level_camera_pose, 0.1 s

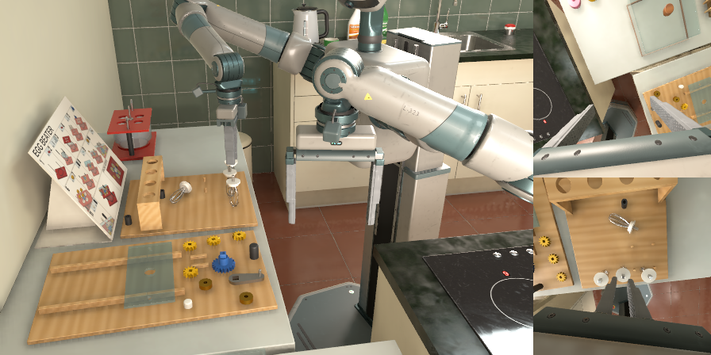R -106 606 1311, -1 100 0, 12 0 99, 24. L 109 480 786, 0 100 0, -100 0 5, 128. Base. Camera 743, -1 46 89, 100 1 0
R474652578499600500512500599024 L527620446500600500400500505128 B500500500

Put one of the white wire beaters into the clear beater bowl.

R472656578
